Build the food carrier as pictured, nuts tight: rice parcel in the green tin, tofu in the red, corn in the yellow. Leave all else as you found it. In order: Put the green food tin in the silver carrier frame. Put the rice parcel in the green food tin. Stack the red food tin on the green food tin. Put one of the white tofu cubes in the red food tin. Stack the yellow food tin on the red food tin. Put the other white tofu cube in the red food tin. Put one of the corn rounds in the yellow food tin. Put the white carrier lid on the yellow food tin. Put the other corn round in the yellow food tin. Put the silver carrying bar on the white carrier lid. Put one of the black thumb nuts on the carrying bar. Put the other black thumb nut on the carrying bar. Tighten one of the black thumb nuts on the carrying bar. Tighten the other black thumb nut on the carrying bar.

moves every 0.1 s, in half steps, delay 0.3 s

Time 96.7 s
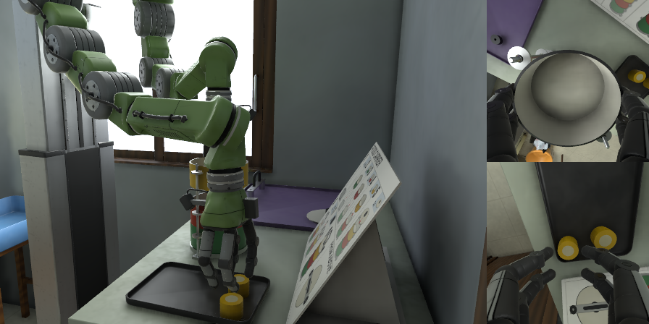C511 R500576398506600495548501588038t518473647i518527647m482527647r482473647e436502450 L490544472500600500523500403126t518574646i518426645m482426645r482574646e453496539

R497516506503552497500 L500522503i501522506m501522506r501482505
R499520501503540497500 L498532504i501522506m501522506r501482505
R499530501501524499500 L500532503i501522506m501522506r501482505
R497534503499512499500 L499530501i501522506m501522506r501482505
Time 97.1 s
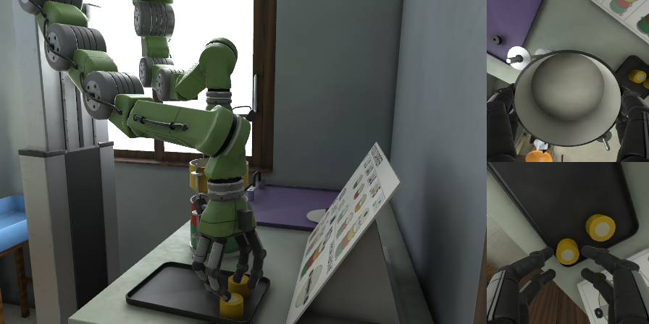C511 R500580398506600494578499563038t518473647i518527647m482527647r482473647e437502450 L490546472500600500523500403126t518574646i518426645m482426645r482574646e453496539

R498530504499504499500t500502500i500497500m500498500r500502500 L499524501t499486504i501518505m501518505r501485504
R498518504t500507500i500492500m500492500r500507500 L498514504t500494502i500508503m500507503r500494502
Rt500511500i500494500m500489500r500511500 Lt500501500i500499500m500499500r500501500
Rt500505500i500494500m500494500r500505500 L498498504t500501500
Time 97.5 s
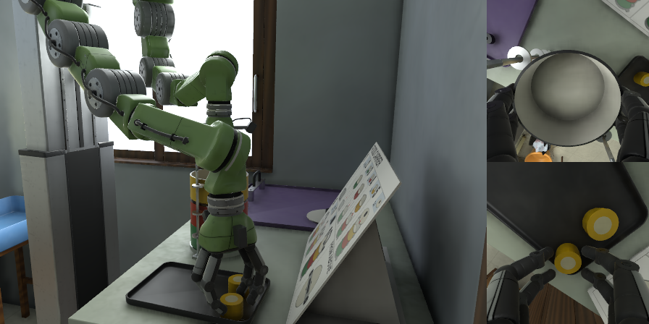C511 R500587398506600494587498549038t518473647i518527647m482527647r482473647e438501449 L490552472499600500523500403126t518574646i518426645m482426645r482574646e452499539

Rt500505500i500494500m500495500r500505500 Lt500501500i500499500m500499500r500501500
Rt500502499i500495498m500496498r500503499 Lt500501500i500499500m500499500r500501500
Rt500505498i500493497m500493497r500506498 Lt500503499i500497499m500497499r500504499
Rt500503498i500496498m500495498r500503498 Lt500509494i500492495m500492495r500509495
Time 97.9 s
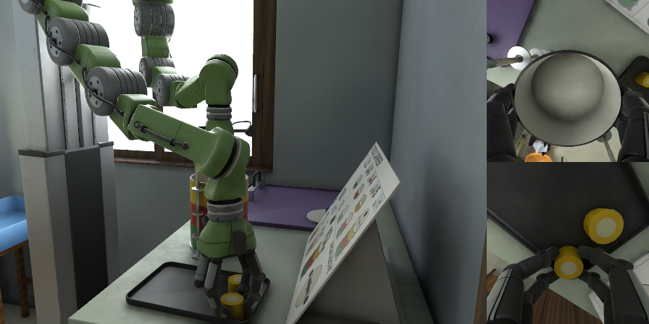C511 R500588398506600494587497549024t518481647i518521647m482519647r482481647e439500448 L490554472500600500523500403126t518576645i518423644m482423645r482576645e452500539

Rt500503499m500497499r500503499 Lt500508495
Lt500504497i500496497m500496497r500504497
hold
hold
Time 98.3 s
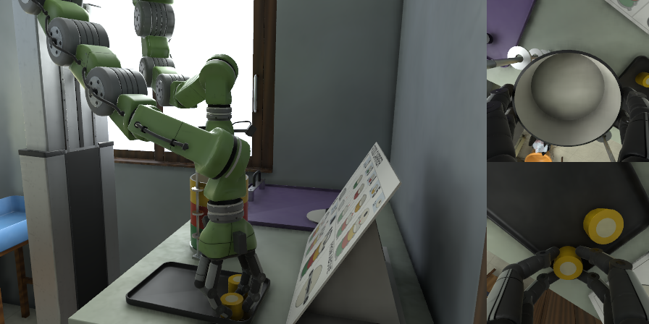C511 R500588398506600494587497549021t518481646i518519646m482517646r482482646e439500448 L490554472500600500523500403126t518583641i518418642m482418642r482582642e452500539

hold
R497480503 L500478503
R497458503 L500450503
R497432503t500504499 L500416506
R498412504i500496499m500496499r500504499 L502396511t500499501i500501501m500501501r500498501
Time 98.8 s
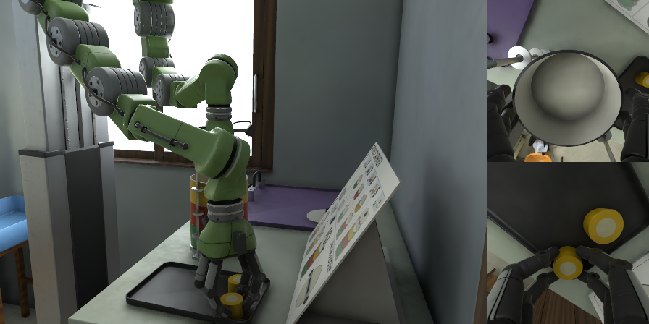C511 R500588398507600494587497549021t518481646i518519646m482518646r482482646e439500448 L490554472500600500523500403126t518585640i518415640m482416640r482584640e452500540

R497396517501494501500i500495499m500495499r500505499 L520404530500504500500t500493505i500507505m500507505r500493505
R492390532501484504500 L542434554500508500500t500488506i500511506m500512506r500488506
R485394563501470507500 L564468580500512497500t500489505i500513505m500513505r500488505
R480400590503456509500 L579488599500514494500t500492503i500513503m500513503r500487503
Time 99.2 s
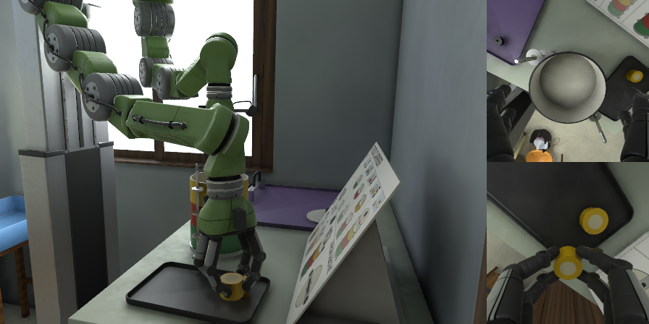C511 R500576398507600494587497549021t518482646i518519646m482518646r482482646e436503451 L491539473500600499523499403126t518584640i518416640m482416640r482584640e453493539

R478406608504448510500 L587500611500516494500t500495501i500510501m500510501r500489501
R480410614507446510500 L588500609500518494500t500496500i500511500m500512500r500488500
R496430622505458509500 L588500609500518494500t500495500i500512500m500511500r500489500
R517454629504474507500 L588502606502516493500t500492500i500512500m500511500r500489500
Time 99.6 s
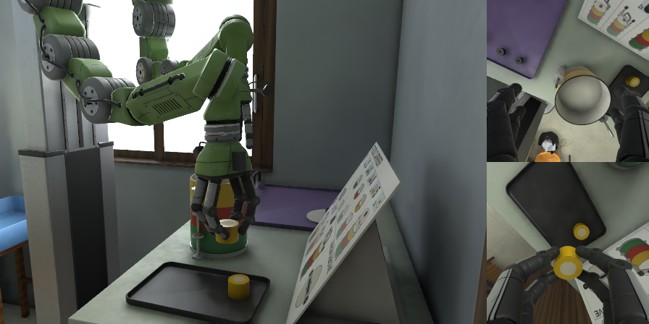C511 R497555409505600496576499565021t519482646i518519647m482518646r482483646e432505457 L503530487502600499516498401126t518572646i518429646m482430646r482571646e455489547

R535480634504488504500 L593514600502516493500t500490500i500512500m500512500r500488500
R545492636503494503500 L597530590502518493500t500491500i500512500m500511500r500489500
R536500630500498500500 L598554567500518492500t500491500i500512500m500511500r500489500
R520500621500500497500 L598578543500518492500t500491500i500512500m500512500r500488500
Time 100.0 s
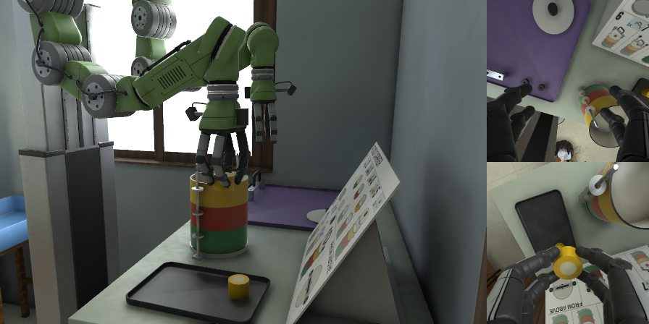C511 R496540433501600498554501584021t519482646i518519647m482518646r482483646e430503467 L521530509505600498503498400105t518565647i518444647m482444647r482556647e459489556

R482502596496500493500 L590596517500518492500t500491500i500512500m500512500r500488500
R451504568493500487500 L583604502500518492500t500491500i500512500m500512500r500488500
R446522539493500487500 L578608493500516492500t500490500i500505500m500505500r500495500
R463546518 L575604490499516490500t500490500i500505500m500505500r500495500
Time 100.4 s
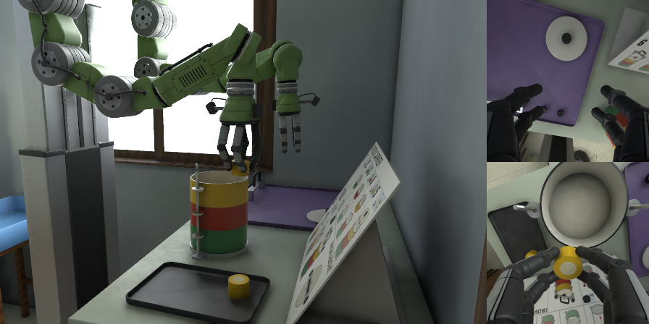C511 R503540460501600498552501585021t519482646i518519647m482518646r482483646e432504478 L542541524508600497490498400078t518552647i518458647m482457647r482542647e468492559

R483564505 L566588488499514490500t500489500
R496570501 L551568490499510493500t500499499m500503499r500497499
R500560500 L528538495t500495499i500511498m500511498r500489498
R497540500 L509514497t500496500i500501500m500501500r500499500
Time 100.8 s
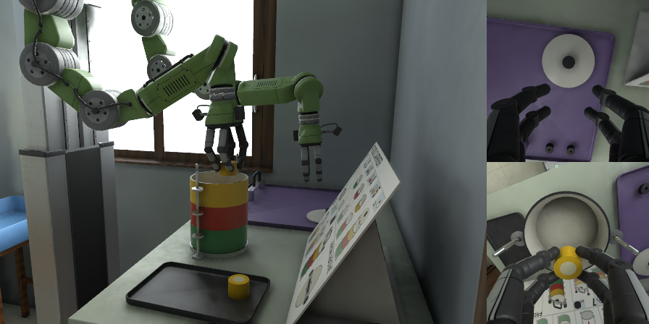C511 R495544470509599494552501585021t519482646i518519647m482518646r482483646e420513484 L559563524512599497478499402056t518540647i518468647m482467647r482533647e481495556

R494518500 Lt500494499i500506499m500505499r500495499
R493504501 L493496498500500497500t500497500i500495501m500496501r500505501
Re490470501
Re491468503 Lr500504501
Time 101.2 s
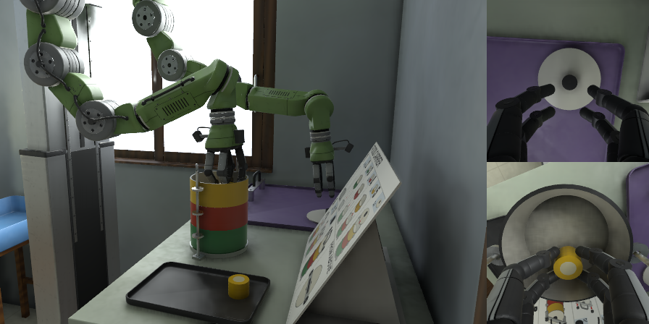C511 R495557470508600494552501585021t519482646i518519647m482518646r482483646e417518484 L567573523514599496474500403042t518533646i518475646m482474646r482526646e487494555

Re491468503 Lm500498500
Re490468501
R499500499
R497500497 L497498497
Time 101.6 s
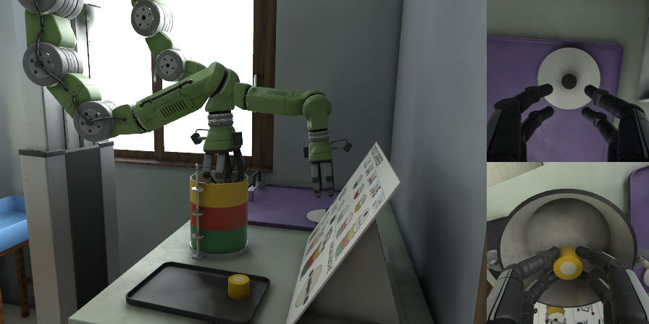C511 R495557470508599494552501585021t519482646i518519647m482518646r482483646e417518484 L566572523515599496474500404043t518530646i518471647m482471647r482530647e487494555

hold
R497498497
Re492470500
Re491468503
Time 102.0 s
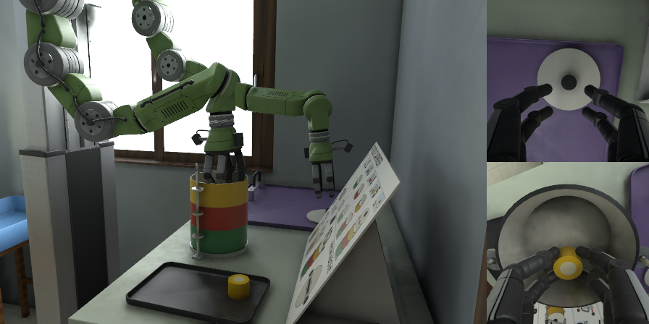C511 R495558469508600494552501585021t519482646i518519647m482518646r482483646e417518484 L566572523515599496474500403044t518530646i518470647m482470646r482530647e487494554

hold
hold
Ri501497499m501497499r501504499
Rt500501500i500499500m500499500r500501500
Rt500499500i500501500m500501500r500499500
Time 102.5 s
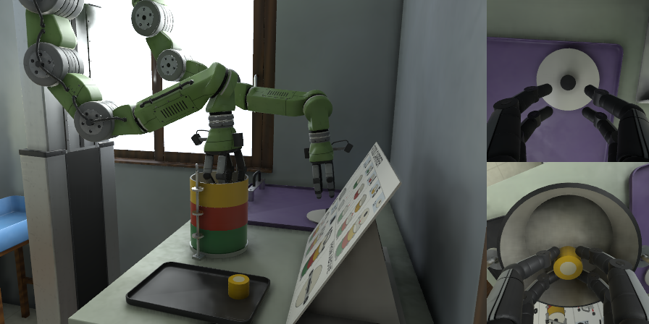C511 R495558469508600494552501585021t519482647i518519647m482518647r482482647e417518484 L566572522515599496474500404044t518530646i518470647m482470646r482530647e487494554

Rt500498500i500501500m500501500r500499500
Rt500498500i500502500m500502500r500498500
Rt500497500i500503500m500503500r500497500
Rt500495500i500505500m500505500r500494500
Rt500496500m500505500
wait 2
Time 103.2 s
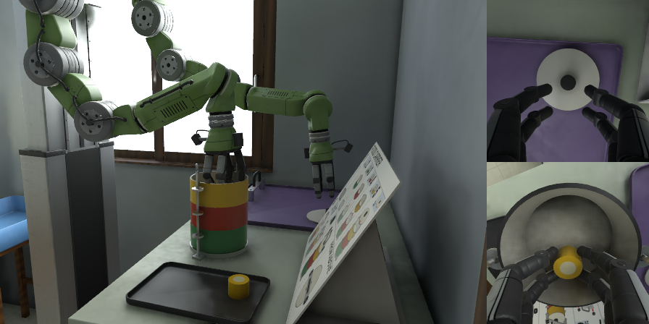C511 R495558469508600494552501585026t519479647i518521647m482520647r482480647e417518484 L566572522515599496474500404044t518530646i518470647m482470646r482530647e487494554

R497496500
R499476501
R500452500503500503500
R501430499505500506500
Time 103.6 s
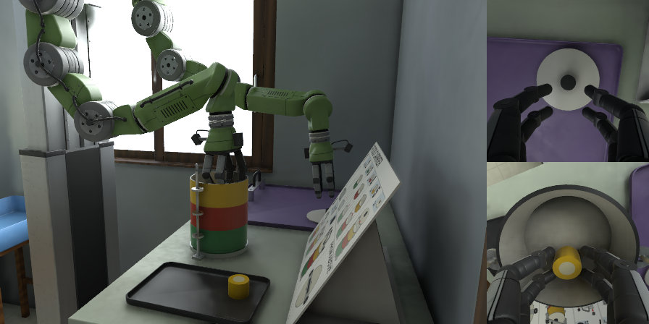C511 R495558469508600494552501585034t519475647i518525647m482525647r482476647e417518484 L566572522515599496474500404044t518530646i518470647m482470646r482530647e487494554

R510422493505500509500
R532442481505500509500
R549470462504500507500
R539490433503500506500
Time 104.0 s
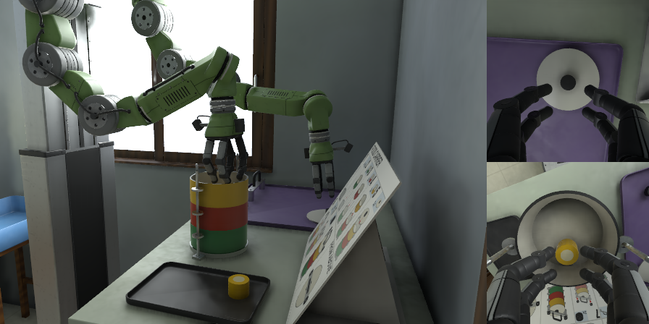C511 R495547469506600497552500585034t519475647i518525647m482525647r482475647e420515483 L566572522515599496474500404044t518530646i518470647m482470646r482530647e487494554

R515496407503500503500t500498500i500502500m500502500r500498500
R481498386501500501500
R458500375
R451508377
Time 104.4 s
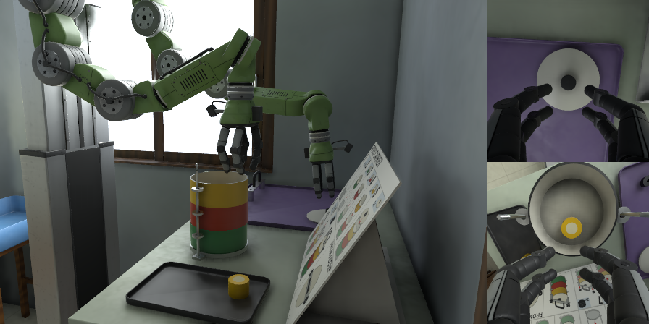C511 R503542459500600499552501585034t519475647i518525647m482525647r482475647e432506478 L567573523515599496474500404044t518530646i518470647m482470646r482530647e487494554

R460522384499498499500
R486556406500486500500
R511588427499474501500
R529610446497470500500
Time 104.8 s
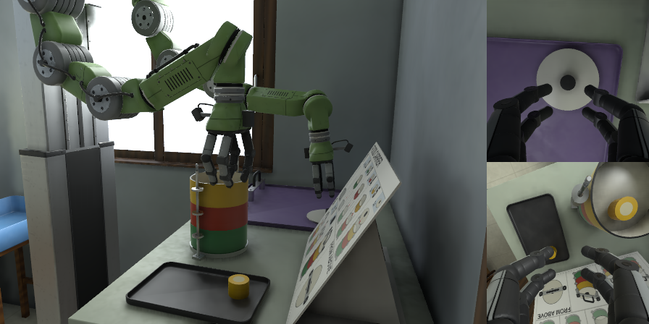C511 R496543434500600500552500585038t519473647i518527647m482527647r482473647e431504468 L566572522515599496474500404044t518530646i518470647m482470646r482530647e487494554

R536614456497470497500
R529596470497476497500
R520568481497482497500
R509534492
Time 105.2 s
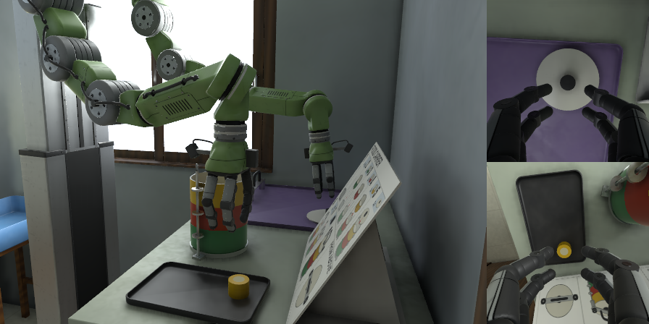C511 R499562419499600501537500593038t519473647i518527647m482527647r482473647e434506460 L567573522515599496474500404044t518530646i518470647m482470646r482530647e487494554

R503512500
hold
hold
hold
